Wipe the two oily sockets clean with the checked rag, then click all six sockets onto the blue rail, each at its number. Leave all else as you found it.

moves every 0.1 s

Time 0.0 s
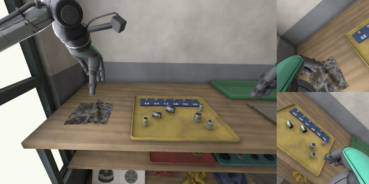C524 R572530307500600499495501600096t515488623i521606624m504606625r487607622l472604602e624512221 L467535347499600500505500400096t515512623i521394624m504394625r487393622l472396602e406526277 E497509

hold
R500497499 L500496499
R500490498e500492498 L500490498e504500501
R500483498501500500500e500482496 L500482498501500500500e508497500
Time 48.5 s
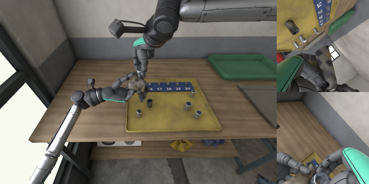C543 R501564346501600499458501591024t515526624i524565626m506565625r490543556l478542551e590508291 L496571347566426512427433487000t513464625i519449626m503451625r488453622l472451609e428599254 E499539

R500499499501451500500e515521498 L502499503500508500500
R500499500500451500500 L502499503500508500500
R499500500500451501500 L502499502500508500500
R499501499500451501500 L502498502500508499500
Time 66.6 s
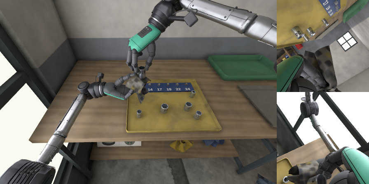C543 R501563346501600500408501462018t516527624i524560625m506560625r490543556l478542551e580525300 L498573349567426497426433505000t513463625i519449626m503451625r488453622l472451609e430594267 E499539

R500501500500548501500 L503495497500493500500
R499501499500551501500 L502496497500492500500
R498501499500550502500e524479482 L501496497500492500500e500506491
R498501500500548502500 L500496497501492500500e497507487
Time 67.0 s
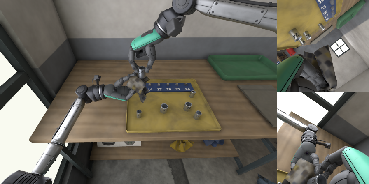C543 R501563347501600500405501532018t515527624i524560625m506561625r490543556l478542551e593518293 L498573349568426504426432496000t513463625i519449626m503451625r488453622l472451609e429597261 E499539

R499501500500547502500 L501496497501493499500e497507487
R499502500500546501500 L501497497500493499500e499507487
R499501499500547501500 L501496497500493499500
R499501499500549501500 L501496497500492500500
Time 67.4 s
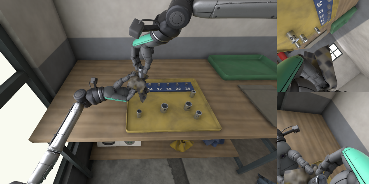C543 R502562347500600499439501579018t514527624i524560625m506561625r490543556l478542551e592506289 L497572348567426510427433489000t513463625i519449626m503451625r488453622l472451609e428599256 E499539

R499502499500551500500e468476506 L501497497500492500500
R499502500500552500500 L501497496500492500500
R499501500500552500500 L501496496500492499500
R499501500500552500500e452489511 L501496497500492499500
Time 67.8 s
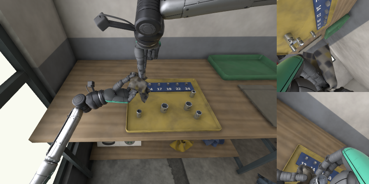C543 R502562347499600500517501599018t513528624i524560625m506562625r490543556l478542551e577498292 L497572347565426519429432480000t513463625i519449626m503451625r488453622l472451609e428601250 E499539

R499502500500552500500 L501497497500492500500
R499502499499551500500t507525491e452500509 L501497497500491500500
R499502498499548500500 L501497497500492499500
R499501498499542500500 L501496498501494499500
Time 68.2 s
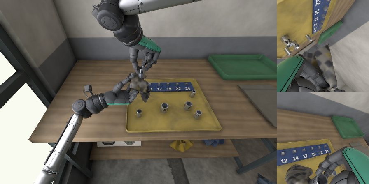C543 R502562347499600500579500562018t514529624i524561625m506562625r490543556l478542551e559497296 L496572347562426527432432472000t513463625i519449626m503451625r488453622l472451609e429603244 E499539

R499501498500526500500
R499502499500498499500 L503497500500501500500
R499501499500473499500t505524492i497485495m500488495e518493496 L503497501500505500500
R499501499500458500500 L503496502500507500500
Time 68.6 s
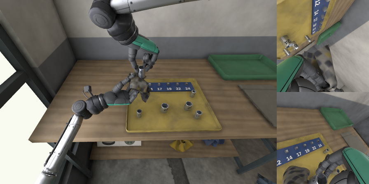C543 R502562347500600501581499558018t516529623i525562625m506562625r490543556l478542551e557497296 L496572347562426526432432472000t514463625i519449626m503451625r488453622l472451609e429603244 E499539

R499501499500451500500e542495492 L503496502500508499500
R499501499500449500500 L503496503500508499500
R498501499500448500500e547505490 L503496503500508500500
R498501498500448500500t502523492i496484494 L502496503500508500500
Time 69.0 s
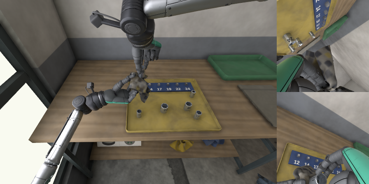C543 R502562347501600500523500597018t517529624i525562626m506562625r490543556l478542551e575497293 L497572347565426519429432480000t513463625i519449626m503451625r488453622l472451609e428601249 E499539

R498501498500448501500e543516490 L502496503500508499500
R499502498500448501500 L503496503500508499500
R499501498501448501500 L503496503500508500500
R499501498501450501500 L503496503501508500500
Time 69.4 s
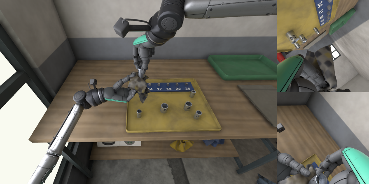C543 R502562347501600500459500591018t517529624i523562626m506562625r490543556l478542551e591505289 L497572348566426512427433487000t513463625i519449626m503451625r488453622l472451609e428599255 E499539

R499502499500452501500 L503496503501508500500
R499502499500453500500 L503496503500508499500
R500502499500453500500t502525491m500490496 L502496502500508499500
R500502499500451500500 L503496501500508500500
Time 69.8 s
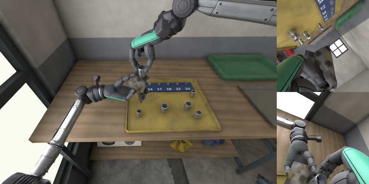C543 R501562347501600500407501536018t517528624i523561625m506561625r490543556l478542551e593517292 L498572348567426504426433497000t513463625i519449626m503451625r488453622l472451609e429597261 E499539

R499502499500450501500 L503496501500508500500
R498502498500450501500t501525491i498486495 L503496501500508499500
R499503498500454501500 L503496501500506499500
hold
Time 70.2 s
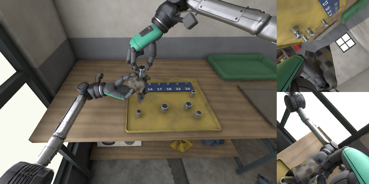C543 R502562346500600501405500468019t516527624i523561625m507561625r490543556l478542551e582525299 L498572349567426497426433505000t513463625i519449626m503451625r488453622l472451609e430594267 E499539

R498502498499499500500 L502496499500499500500
R499502498499523500500i498488495m499492497e518495492 L502495498501495500500
R500502499499541500500 L502495497501492500500
R500501499499549501500 L502495497500492500500
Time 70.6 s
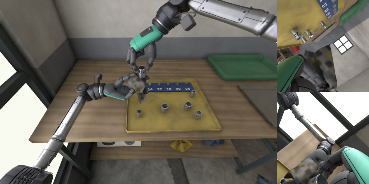C543 R501563347501600500400501492018t516527624i523561625m506561625r490543556l478542551e587523297 L498572349567426500426433500000t513463625i519449626m503451625r488453622l472451609e429595264 E499539

R499501499500551501500e525478482 L501496497500492500500
R498501500500550501500 L501497498500492499500
R498501500500548501500 L500497497500492499500
R499501499500547501500 L500497497500493500500
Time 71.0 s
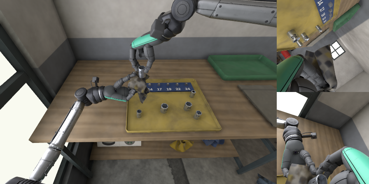C543 R501563347501600500415501553018t515527624i523560625m506561625r490543556l478542551e594514291 L498572348567426508426433493000t513463625i519449626m503451625r488453622l472451609e428598258 E499539

R499501499500548501500 L501496497500493500500
R499502500500549501500e480475502 L501497498500492500500
R499502500500551501500 L501497497500492499500
R500502500500552500500 L500497497500492499500
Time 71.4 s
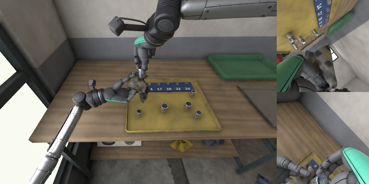C543 R501562347499600499479501598018t513528624i523561625m506562625r490543556l478542551e587503291 L497572348566426516428432484000t513463625i519449626m503451625r488453622l472451609e428600252 E499539

R500501500500552500500e457482510 L500496497501491499500
R499501499500551500500m500489496 L501496497501491500500
R499501499500551499500 L501496497500492500500
R499502498499552499500e452500510 L501497497500492500500
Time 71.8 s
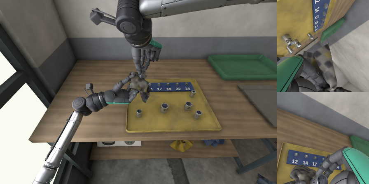C543 R502562347499600500550500586018t513528624i523561625m506562625r490543556l478542551e569499295 L497572347563426523431432474000t514463625i519449626m503451625r488453622l472451609e429602246 E499539

R500502498499552500500e452499506 L501497498500492499500
R502502499499547500500 L501497498500493499500
R505502501499539500500t506524492i498486495 L501497498500495500500
R512503505499526500500 L502497499500497500500
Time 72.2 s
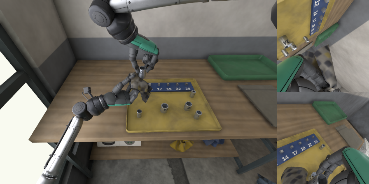C543 R503563347499600500593500536018t514528624i523561625m506562625r490543556l478542551e554500298 L496571346561426529433433468000t514463625i519449626m503451625r488453622l472451609e430603242 E499539

R519502508500513500500
R520501508
R515501506500501500500
R509500504t501525492
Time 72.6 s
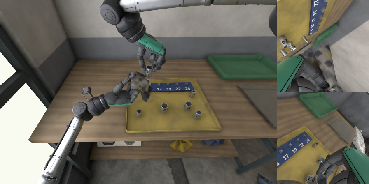C543 R510564350499600500597501525018t517528624i523562625m506561625r490543556l478542551e556502298 L497571346560426530434433467000t514463625i519449626m503451625r488453622l472451609e430603241 E499539

hold
hold
hold
hold
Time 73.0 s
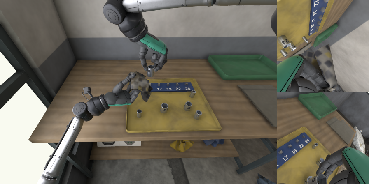C543 R511564351500600500597500525018t516528624i523562625m506561625r490543556l478542551e557502298 L497571346560426530434433467000t514463625i519449626m503451625r488453622l472451609e430603241 E499539

R503503503500497499500e500498499 L502499499500501504500
R507508509500493499500 L504499499500502509500
R514516517500487499500 L507498500501503515500
R520523524501481500500 L509497501501504521500
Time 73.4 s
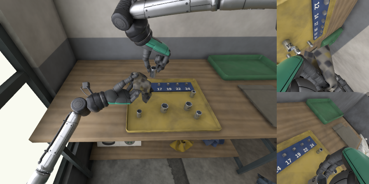C543 R515569356501600500592499538018t516528624i523562625m506561626r490543556l478542551e559503299 L499571346572436528444423469000t514463625i519449626m503451625r488453622l472451609e425601245 E499539

R524528529501477500500 L509497501501505526500
R526530532501475499500 L506497500501505528500
R526531533501474499500e524512500 L501497500500505528500
R526530533501474499500e522511499 L496498501500505528500
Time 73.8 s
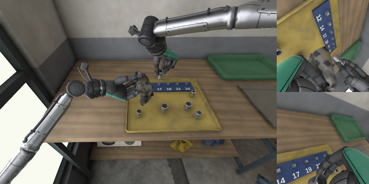C543 R526582369501600500573499569018t516528624i523562625m506561626r490543556l478542551e569508299 L502572346593470521477407471000t514463625i519449626m503451625r488453622l472451609e412593256 E499539

R526530532501475499500 L491498501501505528500
R526530532501476499500 L487500501501505528500
R526526531502480499500 L483500501500505528500
R523521528502485500500t500525491i498486495 L480501502500505528500
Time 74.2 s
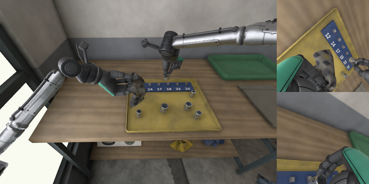C543 R536594382503600501548498588018t516528624i523562625m506561626r490543556l478542551e576515299 L495574346598510514514405471000t514463625i519449626m503450626r488453622l472451609e405581268 E499539

R517514520501492500500 L475502502501505528500
R511507513501497500500 L471503503501505528500
R505502507 L468505503500506527500
R501500502 L465506504500506528500
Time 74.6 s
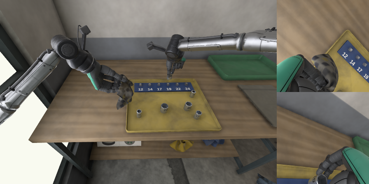C543 R540597388502600501543498590018t514528624i523561625m506562626r490543556l478542551e578520300 L482577348587548507548418467000t514462625i519448626m503450626r488453622l472451609e402570276 E499539

L463508504500505528500
L461510505501505528500
L459512506501505528500
L458514507500505528500
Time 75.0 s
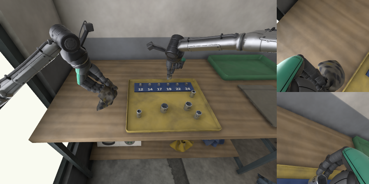C543 R540597388502600502543497590018t514528624i523561625m506562626r490543556l478542551e577520300 L466582350565576503571440463000t514462625i519448626m503450626r488453622l472451609e399562279 E499539

L457516508500505528500
L457518509501505528500e494486502
L457520510501505528500
L458522510501505528500
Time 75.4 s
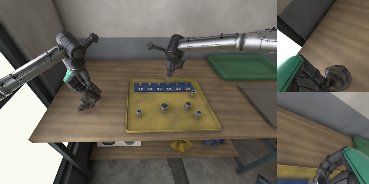C543 R540597388502600502543497590018t514528624i523561625m506562626r490543556l478542551e578519300 L444591354525597500587478456000t514462625i519448626m503450626r488453622l472451609e397556280 E499539

L464525509500505524500
L472527507500504519500
L483529504501502512500
L492531502501501506500
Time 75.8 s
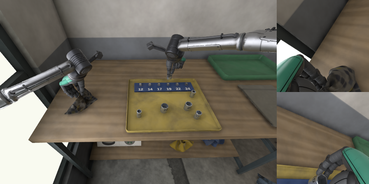C543 R540597388502600502543497590018t514528624i523561625m506562626r490543556l478542551e578519300 L432603356501600499588499452000t514462625i519448626m503450626r488453622l472451609e397557280 E499539

Rt503524491i498487495m500488494 L498531500
L500528500
L501520499e501504499
L501512499
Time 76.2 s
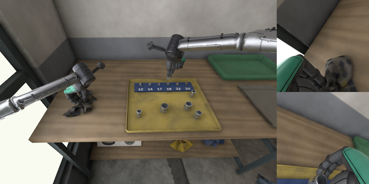C543 R540597388502600502543497590018t515528624i523561625m506561625r490543556l478542551e578519300 L432613356500600499588500452000t514462625i519448626m503450626r488453622l472451609e398560279 E499539

L500506500
hold
hold
hold
R501504499
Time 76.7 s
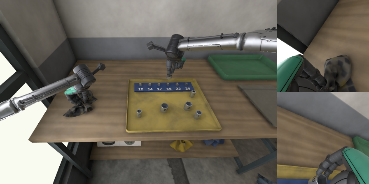C543 R540597388502600502543497590018t515528624i523561625m506561625r490543556l478542551e578519300 L432614357500600500588500452000t514462625i519448626m503450626r488453622l472451609e398561279 E499539

R501510499500501500500
R502516499500503500500e499514503
R502519499500503500500
R502519499500502500500
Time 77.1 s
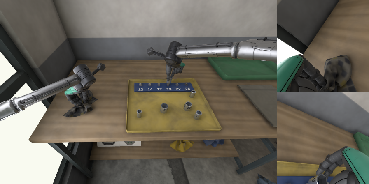C543 R541603387502600502546497589018t515528624i523561625m506561625r490543556l478542551e577524301 L432614357500600500588500452000t514462625i519448626m503450626r488453622l472451609e398561279 E499539

R500515500
R500509500
R500506499
hold
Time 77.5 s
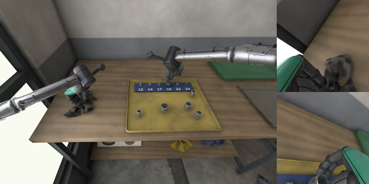C543 R541607388502600502547497588018t515528624i523561625m506561625r490543556l478542551e577527302 L432614357500600500588500452000t514462625i519448626m503450626r488453622l472451609e398561279 E499539

hold
hold
hold
R501506500500501500500
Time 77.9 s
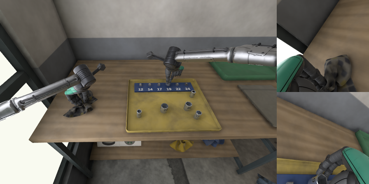C543 R541608388502600502547497588018t515528624i523561625m506561625r490543556l478542551e577527302 L432614357500600500588500452000t514462625i519448626m503450626r488453622l472451609e398561279 E499539

R501509500
R501511499
R501512500
R501509500
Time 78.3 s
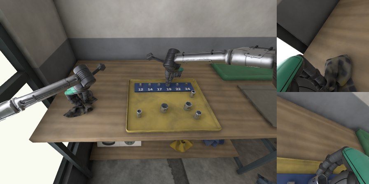C543 R541610388502600503547497588018t515528624i523561625m506561625r490543556l478542551e576528302 L432614357500600500588500452000t514462625i519448626m503450626r488453622l472451609e398561279 E499539

R501503500
R501500499t502525492i499488496m500490496
R501497499
R501497500
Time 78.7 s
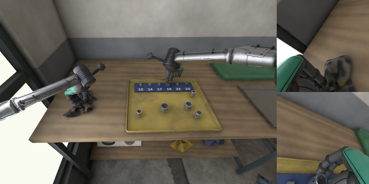C543 R541609387502600502548497588018t516528624i525561625m506561625r490543556l478542551e576528301 L432614357500600499588500452000t514462625i519448626m503450626r488453622l472451609e398561279 E499539

R500497500
L500499499
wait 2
Le503510497
Le507520494
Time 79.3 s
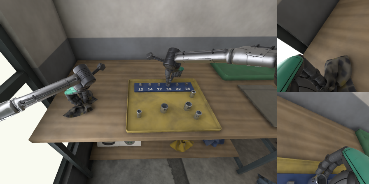C543 R541609387502600502548497588018t516528624i525561625m506561625r490543556l478542551e576528301 L432614357500600500588500452000t514462625i519448626m503450626r488453622l472451609e398562278 E499539

L500500499500500501500e510524493
Le511524492
L500500500e512524492
Le514524492
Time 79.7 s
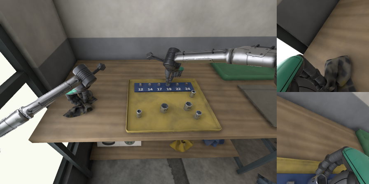C543 R541609387502600502548497588018t516528624i525561625m506561625r490543556l478542551e576528301 L432614356500600499588500452000t514462625i519448626m503450626r488453622l472451609e403572275 E499539

Le513520493
L499500499
hold
hold
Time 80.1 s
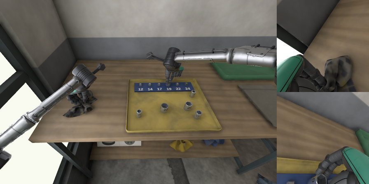C543 R541609387502600502548497588018t516528624i525561625m506561625r490543556l478542551e576527301 L432614356500600499588500452000t514462625i519448626m503450626r488453622l472451609e406577273 E499539

hold
Le505506498
L501499500e515517494
Le523524491
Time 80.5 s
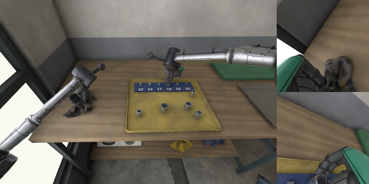C543 R541609387502600502548497588018t516528624i525561625m506561625r490543556l478542551e576528301 L432614357500600499588500452000t514462625i519448626m503450626r488453622l472451609e409580272 E499539

Le526524490
Le528523490
L499501499e531521490
Le533519491
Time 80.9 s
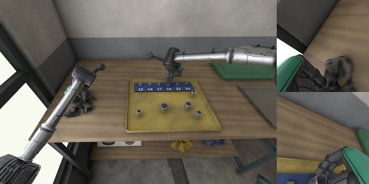C543 R541609387502600502548497588018t516528624i525561625m506562625r490543556l478542551e576528301 L432614356501600499588499452000t514462625i519448626m503450626r488453622l472451609e421590269 E499539

Le535516492
Le526511494
hold
hold
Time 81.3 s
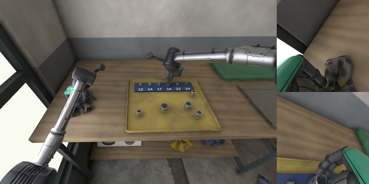C543 R541609387502600502547497588018t516528624i525561625m506562625r490543556l478542551e576528301 L432614356500600499588499452000t514462625i519448626m503450626r488453622l472451609e431594267 E499539

hold
Rt501513497i498494498m500494498 Lt503483494i501510496m501502498r499497500l499497501
Rt501500500i500499500m500499500 Lt502501498i502492501m501489500r499487502l497486502
Rt500499500i500501500m500501500 Lt501522500i501474501m500469502r499470501l498472502
Rt500499500i500502500m500502500 Lt501529500i500470500m500469500r500469501l501472500
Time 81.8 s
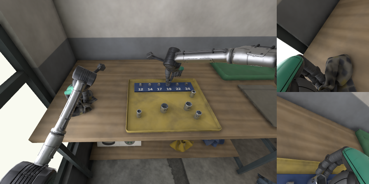C543 R541609387502600502547497588022t516526624i525562626m507562626r490543556l478542551e576527301 L432614356500600499588500452011t515465624i522440627m504438627r486440624l469437612e431594267 E499539

Rt500499500i500502500m500502500 Lt500527500i499476499r501480499l503477498
R500500499t500498500i500503500m500503500 Lt500513499i500488498m501491498r501491498
Rt500493500i500509500m500509500r500499502l500498503 Li500496499r501494498l501493498
Rt500488500i499514500m500514500r500498506l500499503
